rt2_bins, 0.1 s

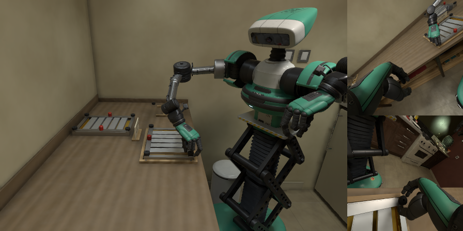R 424 -62 50, 0 1 -100, -42 91 1, 34, tips 15 22 124, 24 71 125, 6 71 125, -10 40 66, -22 39 59. L 327 310 285, -1 0 -100, -88 48 1, 16, tips 15 -31 125, 23 -61 126, 7 -62 126, -10 -40 66, -21 -39 59. Base. Camera 944 625 573, -49 -79 -38, -86 52 3

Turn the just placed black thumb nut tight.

0 128 128 128 127 127 169 166 128 128 128 128 128 128 128 128 128 128 128 128 128 128 128 128 128 128 128 128 128 213 128 128 128 128 128 128 128 128 128 128 128 128 128 128 128 128 128 128
